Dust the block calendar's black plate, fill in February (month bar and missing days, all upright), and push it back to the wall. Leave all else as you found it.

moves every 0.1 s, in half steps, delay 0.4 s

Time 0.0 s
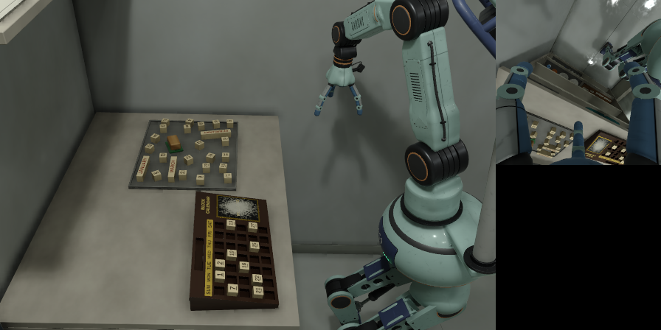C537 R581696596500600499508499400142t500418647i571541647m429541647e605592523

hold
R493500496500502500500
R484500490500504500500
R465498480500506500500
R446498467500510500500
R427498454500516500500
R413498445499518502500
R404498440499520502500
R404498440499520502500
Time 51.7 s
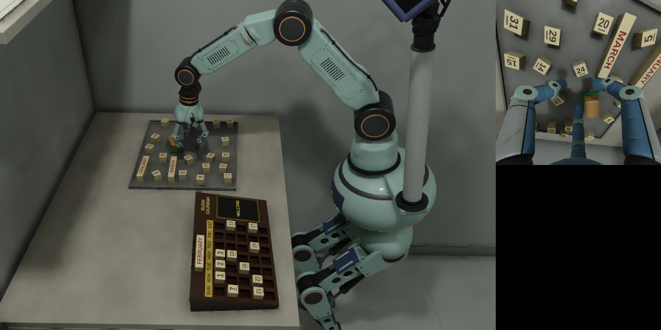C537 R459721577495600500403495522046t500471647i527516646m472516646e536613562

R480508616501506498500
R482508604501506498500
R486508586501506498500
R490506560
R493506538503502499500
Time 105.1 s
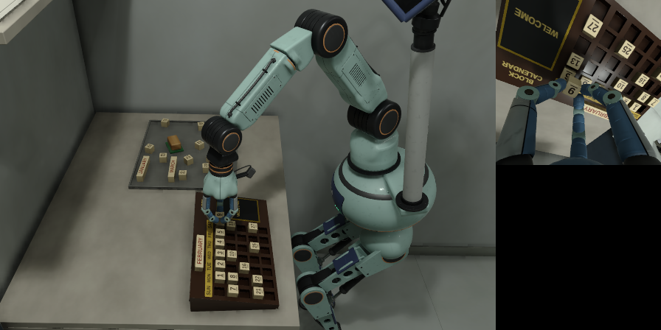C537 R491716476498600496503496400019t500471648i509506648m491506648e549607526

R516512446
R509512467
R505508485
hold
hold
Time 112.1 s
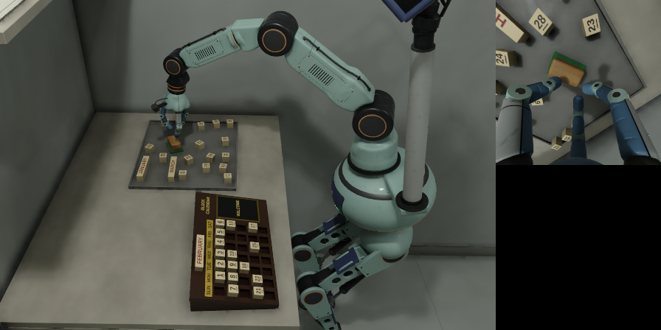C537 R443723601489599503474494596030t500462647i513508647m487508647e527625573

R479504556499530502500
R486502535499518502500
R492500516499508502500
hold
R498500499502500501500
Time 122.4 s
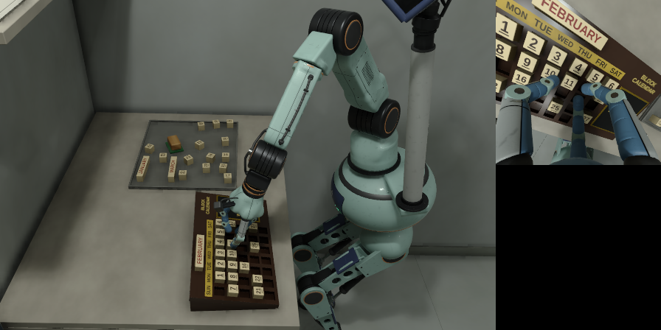C537 R500720471470596502495496600031t500457648i512507647m488507647e558604523

R494502623500500494500
R492502624502498494500t500501500
R492502624502498494500
R492502622503500492500
R492504622503500492500
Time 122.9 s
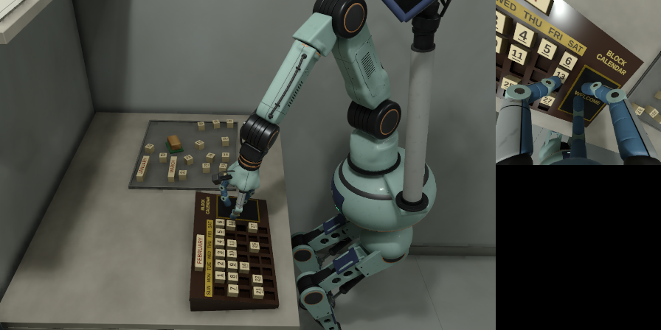C537 R499719497475597501494497600030t500461647i513507647m487508647e561597536

R492504622500498494500
R493504625500498494500
R493504625503500492500
R492504624503500492500
R492506624502498494500
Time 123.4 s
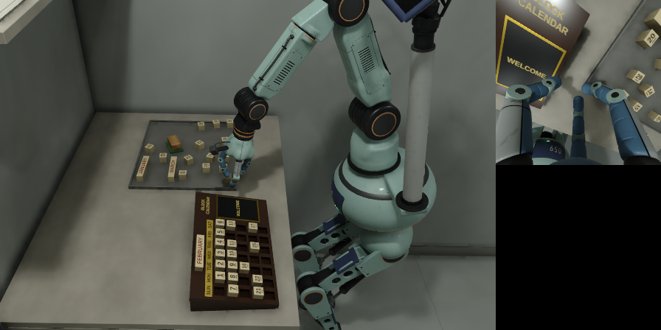C537 R497720531482598501493498600030t500462647i513507647m487508647e564594548

R492506624502498494500
R492506622503498492500
R492506622503498492500
R492508624503498492500
R492508624502498494500
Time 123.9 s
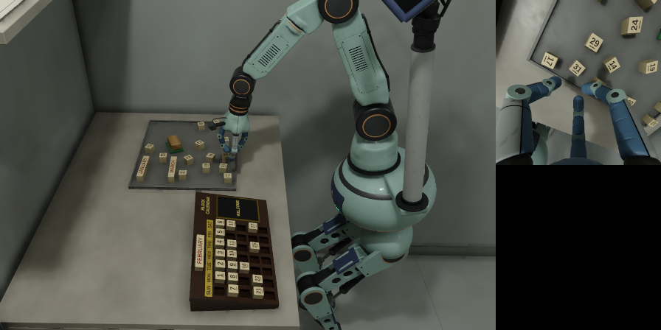C537 R495721566488599500492499600030t500462647i513507647m487508647e562594556

R492508624502500494500
R492508622503500492500
R493508620501498492500
R493508607
R494508587501500496500
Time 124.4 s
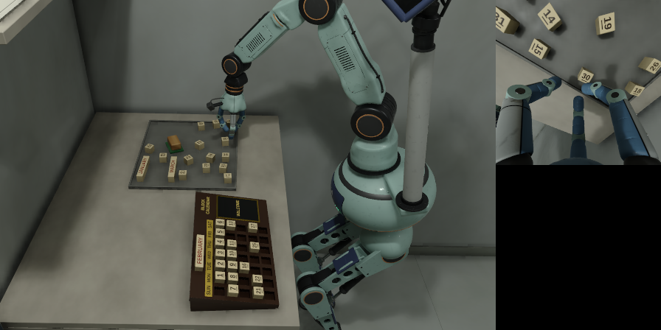C537 R493723600494600500491500600030t500462647i513507647m487508647e554600568

R496506560
R498506537503500497500
R498502518
hold
R500500500
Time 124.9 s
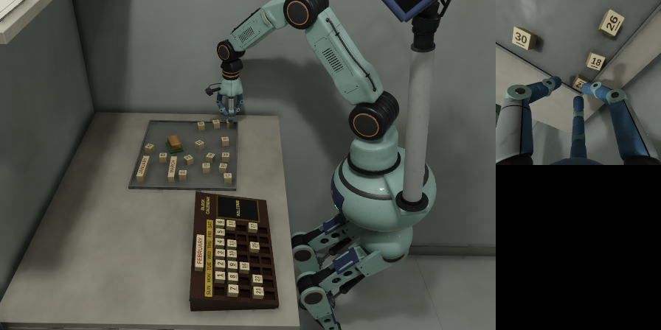C537 R491725628499600499490501600030t500462647i513507647m487508647e547609584

hold
R500502500
R500512500
R501524503
R501528503
R502526501
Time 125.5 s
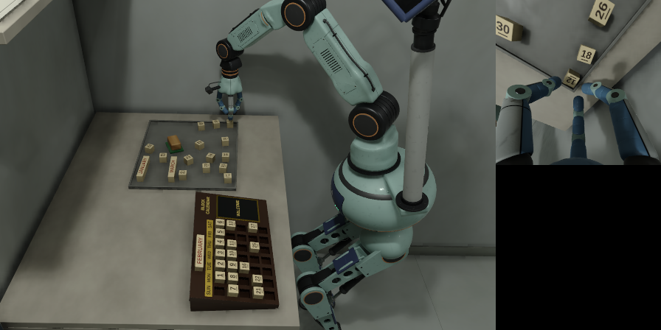C537 R491725632500600500490500600030t500462647i513507647m487508647e545611586

R500520500
R498514499
R500508500
hold
hold
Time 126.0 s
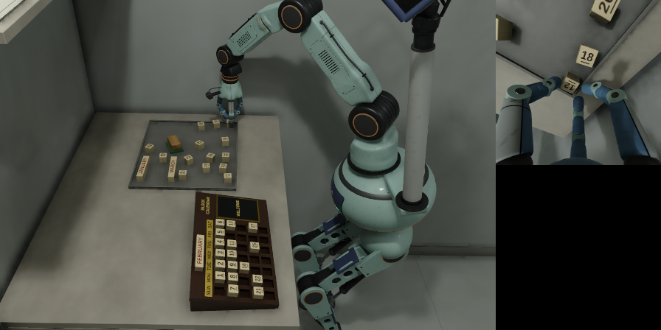C537 R491731632500600500490500600030t500462647i513507647m487508647e543614588

hold
Rt500502501i498499500m502499500
hold
Rt500503501i498499500
Rt500504500i497499499m502499500
Rt500504500i497499499m502499500
Rt500504500m502498500
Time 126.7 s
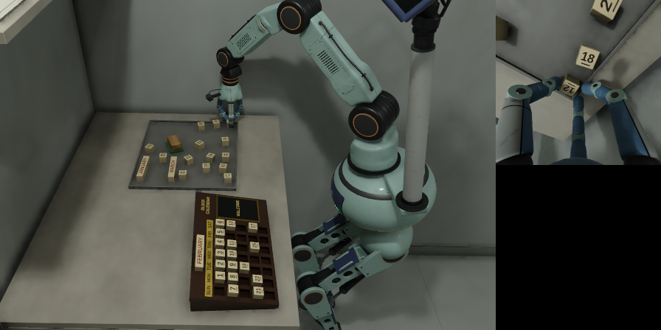C537 R491733632500600500490500600028t500463647i512507647m487508647e543614588

Rt500504500i499499500m502498500
Rt500505500i499498500
Ri499497500m503498499
Rt500506499i499496500m504497498
Rt500508498i499496499m503496498
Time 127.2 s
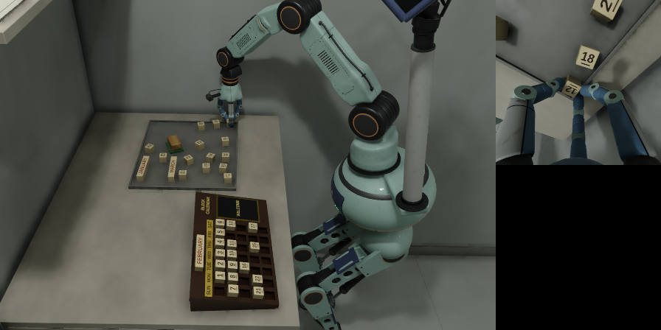C537 R491733632500600500490500600021t500468648i509506647m490506647e543614588

Ri499495499
R500498500t500508497i499496498m501495498
R500480500t500509497i500496499
R499462497
R501458485500494500500
R501462471498484499500
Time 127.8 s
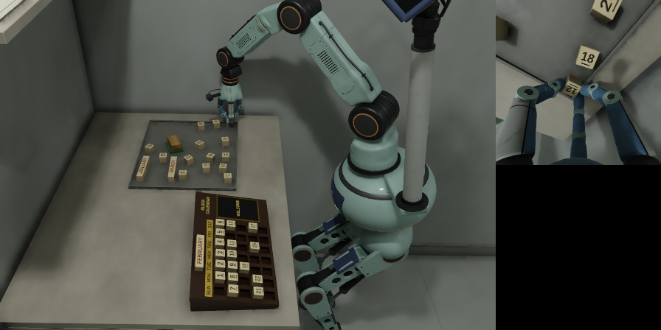C537 R491733632500600500490500600018t500470648i509505648m492506647e543614588

R504472446498470499500
R503480423499458502500
R504486400499446502500
R505490386498436499500
R505492379498432499500
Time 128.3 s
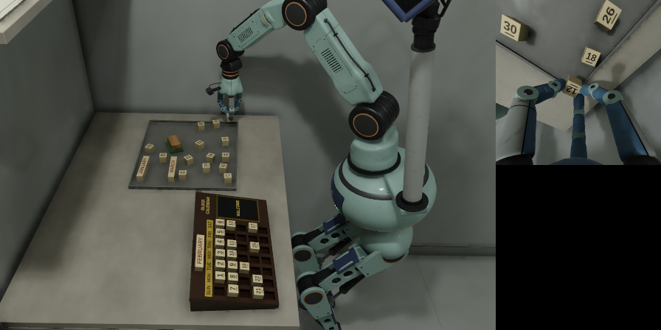C537 R491724629500600500484500599018t500470648i509506647m492506647e546610585

R506492382498432499500
R507492380497432501500
R507494380497434501500
R506494377497432501500
R505494379497432501500
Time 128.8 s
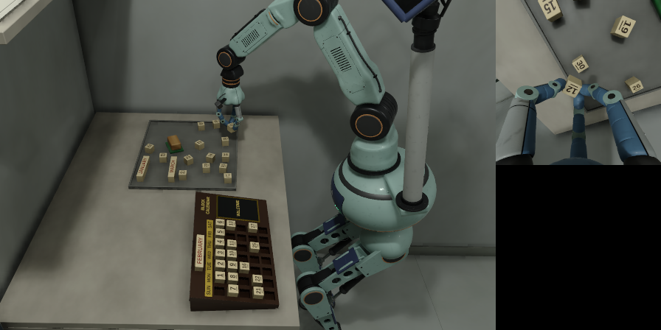C537 R493720601499600499437500577018t500470648i509506647m492506647e552601570

R505496381497434501500
R505496379497432501500
R505496379497432501500
R504498377497432501500
R503500379497432503500
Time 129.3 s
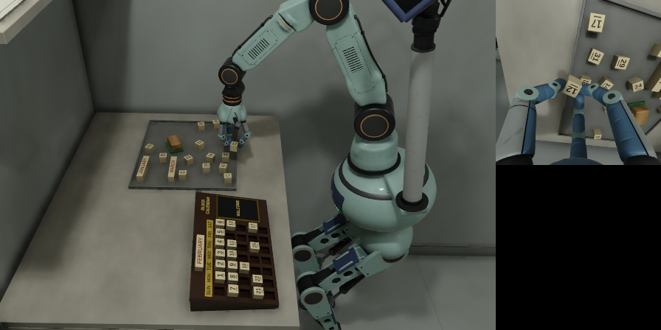C537 R495718568499600498403499523018t500470648i509506647m492506647e559596558

R505500379497432503500
R505500379499432504500
R505500379499434504500
R505502379499434504500
R505502379497434503500
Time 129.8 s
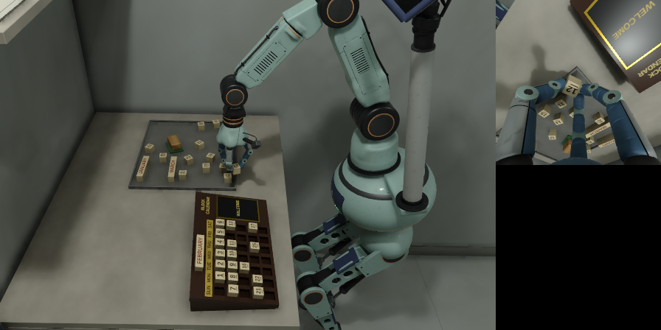C537 R496718535499600496409498459018t500470648i509506647m492506647e560596550

R505502379497432503500
R505504381499434504500
R504504396499442504500
R504504413499450504500
R502506439499466504500
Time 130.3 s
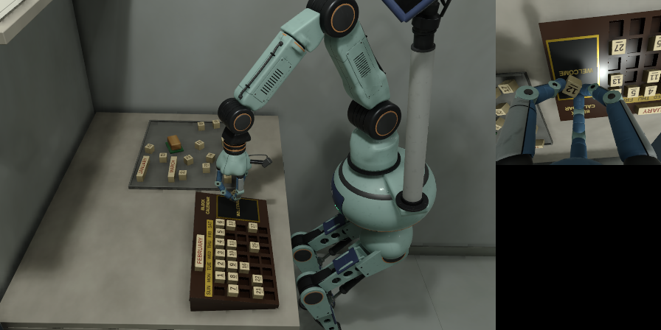C537 R498718501498600495452495412018t500470648i509506647m492506647e557599539

R502506463497480501500
R501504484498490499500
hold
hold
hold
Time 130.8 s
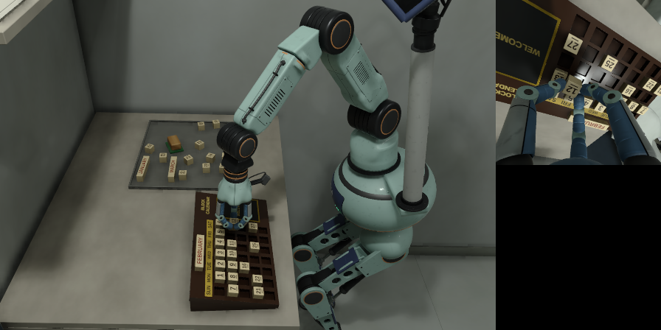C537 R499719475498600494501494400018t500470648i509506647m492506647e552605527

R494506500496502499500
R489514501495504496500
R491518501
R497516501
R500512500
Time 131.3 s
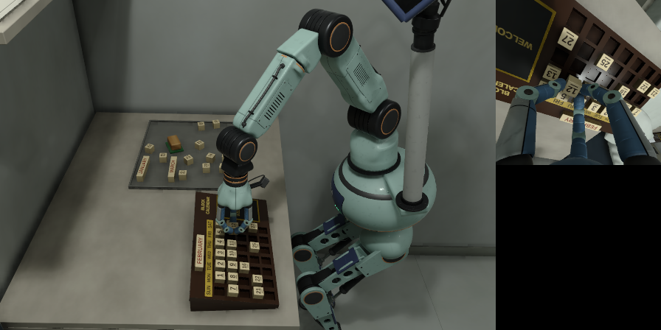C537 R500719473498600493506493400018t500470648i509506647m492506647e552606526

R498506499
R495502502
R494502504
R499504502504502508500
R503506499509502516500
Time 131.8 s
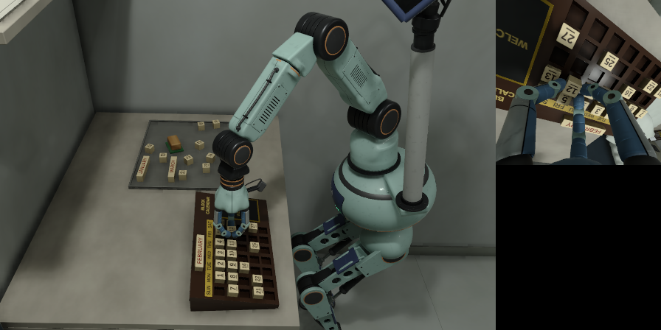C537 R498723473500600491504491400018t500470648i509506647m492506647e549608525

R506508496509502518500i500497500m501496499
R506508496505502516500
R505504498502500511500i499496499
R502502501
hold
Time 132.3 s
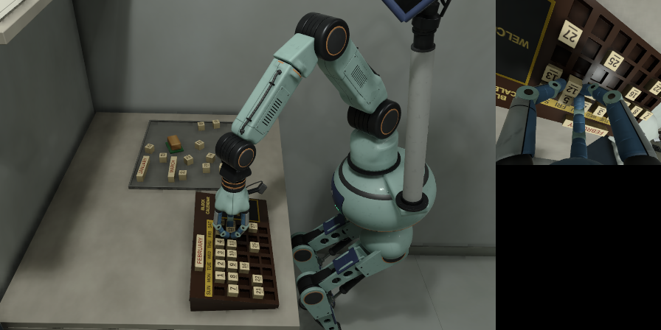C537 R497724473494600495504495400018t500470648i509506647m492506647e550607524

hold
Rt500496500i502501500m498501500
Rt500498499
Rt500498499
Rt500497499i503501501m498501500
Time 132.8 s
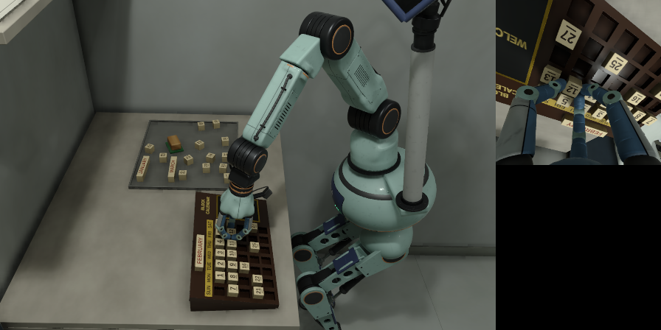C537 R498725473486599497503497400018t500471648i509506648m492507647e552606523

Rt500496500i503501501m497500500
Rt500494501i504501501
Rt500492502i504501502m497501501
R500502500t500491502
Ri501502501
